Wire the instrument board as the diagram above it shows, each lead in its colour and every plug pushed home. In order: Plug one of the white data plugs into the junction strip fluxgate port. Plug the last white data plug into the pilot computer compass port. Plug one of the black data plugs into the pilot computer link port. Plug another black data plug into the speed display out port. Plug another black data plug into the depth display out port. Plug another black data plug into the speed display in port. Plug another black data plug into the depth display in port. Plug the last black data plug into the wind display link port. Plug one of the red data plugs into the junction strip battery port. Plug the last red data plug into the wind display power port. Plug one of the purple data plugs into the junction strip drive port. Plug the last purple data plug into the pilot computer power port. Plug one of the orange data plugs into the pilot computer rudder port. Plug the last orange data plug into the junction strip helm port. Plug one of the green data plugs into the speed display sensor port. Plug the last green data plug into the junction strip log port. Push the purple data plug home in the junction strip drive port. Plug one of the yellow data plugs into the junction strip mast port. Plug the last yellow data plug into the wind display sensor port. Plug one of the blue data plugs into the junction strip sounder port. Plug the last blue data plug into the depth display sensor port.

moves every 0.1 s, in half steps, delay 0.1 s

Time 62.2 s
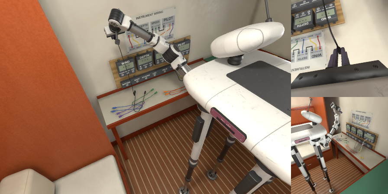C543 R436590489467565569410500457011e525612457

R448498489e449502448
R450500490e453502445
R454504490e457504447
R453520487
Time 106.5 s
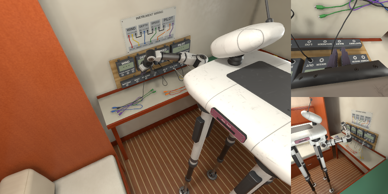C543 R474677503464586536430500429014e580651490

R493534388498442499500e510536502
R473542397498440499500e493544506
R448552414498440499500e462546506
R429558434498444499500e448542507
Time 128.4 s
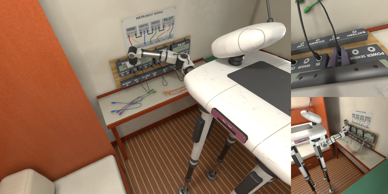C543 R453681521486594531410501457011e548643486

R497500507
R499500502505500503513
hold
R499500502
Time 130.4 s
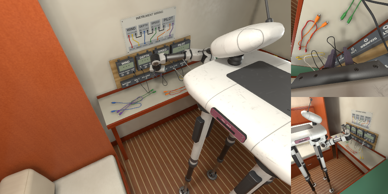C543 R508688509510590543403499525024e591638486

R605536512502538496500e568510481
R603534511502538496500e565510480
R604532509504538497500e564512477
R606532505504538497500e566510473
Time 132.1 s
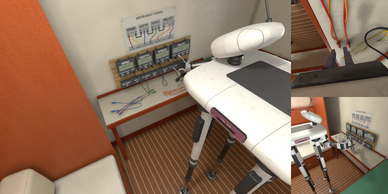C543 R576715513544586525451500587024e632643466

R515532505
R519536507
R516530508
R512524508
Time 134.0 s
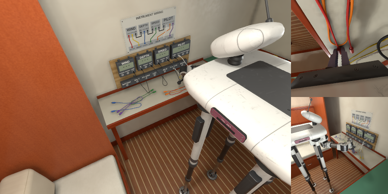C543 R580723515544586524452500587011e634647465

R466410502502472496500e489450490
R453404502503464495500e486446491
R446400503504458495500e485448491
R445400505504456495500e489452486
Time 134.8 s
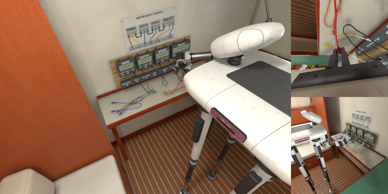C543 R562683516530582549415500553011e631630461

R459392516511454496500
R462392520512454499500e507502494
R467390520512454499500e507518503
R472390518512454499500e508516502
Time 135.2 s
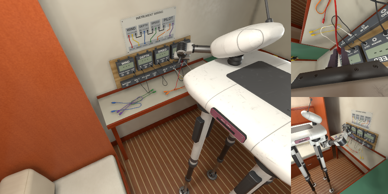C543 R553660519514577562402500521011e632628459

R476388513513452500500e509508495
R482386509513452501500e512506493
R490388507512452503500e511510494
R496390505512454503500e507512499
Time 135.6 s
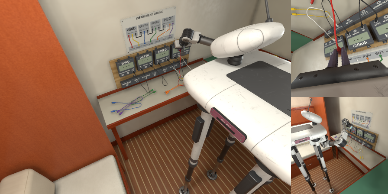C543 R548636522491571569401500486011e633631459

R497396501512456503500e500508504
R497416501507470503500e494496504
R500438500505488503500
R498452499
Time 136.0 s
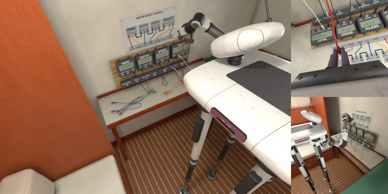C543 R547615522468566568409500458011e634632459

R498462499502500501500
R499478502502500501500
R501492503
hold
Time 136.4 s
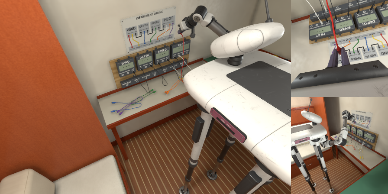C543 R547606522467565569410500457011e631628459

hold
hold
hold
hold
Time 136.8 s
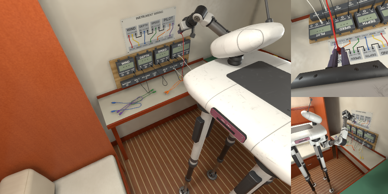C543 R547606522467564569410500457011e631628459

hold
hold
hold
hold
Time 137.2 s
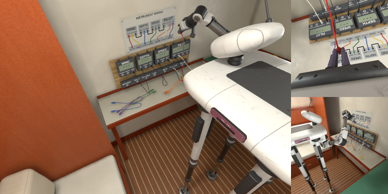C543 R547606522467564569410500457011e631628459

hold
hold
hold
hold
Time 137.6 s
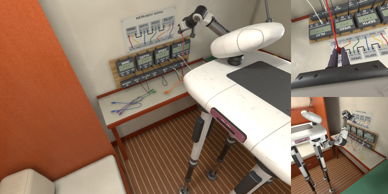C543 R547606522467564569410500457011e631628459

hold
R512494508502500501500
R523486517
R527480522504500502500
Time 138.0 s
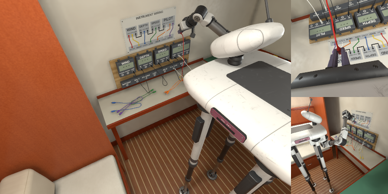C543 R548606523467564569410500457011e631628459

R524478520504500502500
R521474516505500503500
R516470512505500503500e502490492
R510468507505500503500
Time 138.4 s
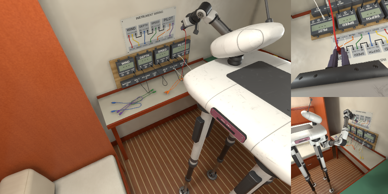C543 R553601527466562571410500457011e632629459

R505468503505500503500
R504468502
R504468502504500502500
R502468501505500503500
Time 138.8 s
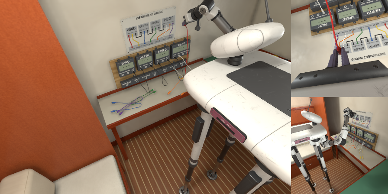C543 R555595528465559573410500457011e631626458

R502468501505500503500
R502470501504500502500
R502472501504500502500
R500482500
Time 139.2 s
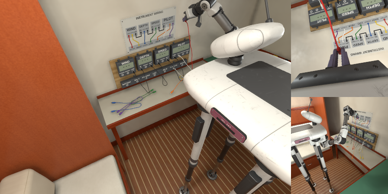C543 R555588528464556575410500456011e629624458

hold
hold
hold
hold
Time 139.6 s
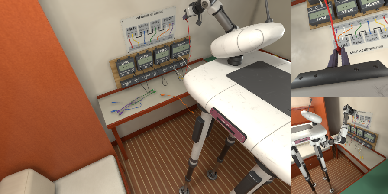C543 R555586528463555575410500456011e629623458

hold
hold
hold
hold
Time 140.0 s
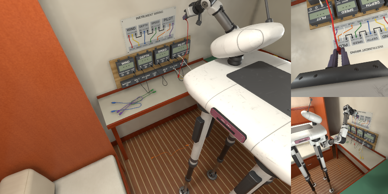C543 R555586528463555575410500456011e629623458

hold
hold
hold
hold
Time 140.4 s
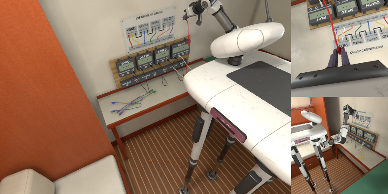C543 R555586528463555575410500456011e629623458

hold
hold
hold
hold
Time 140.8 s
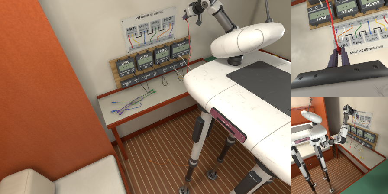C543 R555586528463555575410500456011e629623458

hold
hold
hold
hold
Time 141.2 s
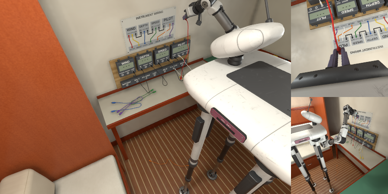C543 R555586528463555575410500456011e629623458

hold
hold
hold
hold
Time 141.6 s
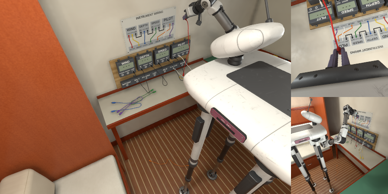C543 R555586528463555575410500456011e629623458

hold
hold
hold
hold
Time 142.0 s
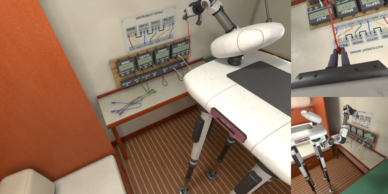C543 R555586528463555575410500456011e629623458

hold
hold
hold
hold
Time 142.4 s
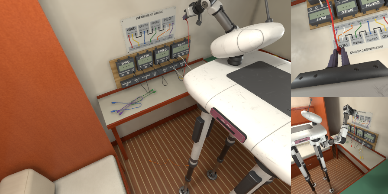C543 R555586528463555575410500456011e629623458

hold
hold
hold
hold
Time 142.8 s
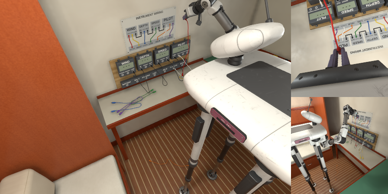C543 R555586528463555575410500456011e629623458

hold
hold
hold
hold
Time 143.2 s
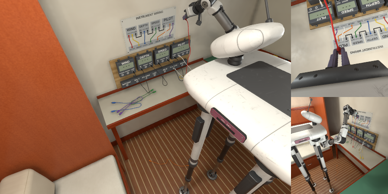C543 R555586528463555575410500456011e629623458

hold
hold
hold
hold
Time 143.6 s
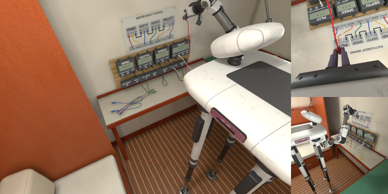C543 R555586528463555575410500456011e629623458

hold
hold
hold
hold
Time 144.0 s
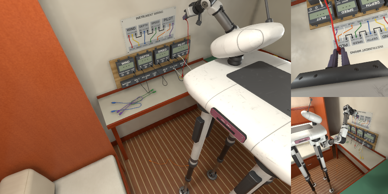C543 R555586528463555575410500456011e629623458

hold
hold
hold
hold
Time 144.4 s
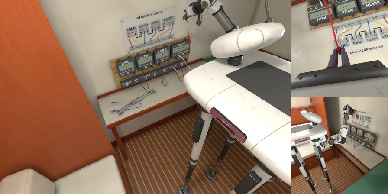C543 R555586528463555575410500456011e629623458

hold
hold
hold
hold
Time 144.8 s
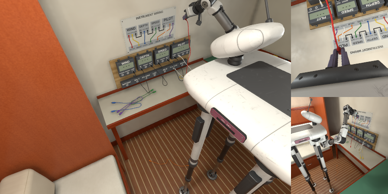C543 R555586528463555575410500456011e629623458

hold
hold
hold
hold
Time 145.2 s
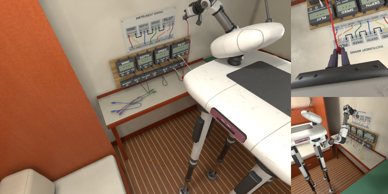C543 R555586528463555575410500456011e629623458

hold
hold
hold
hold
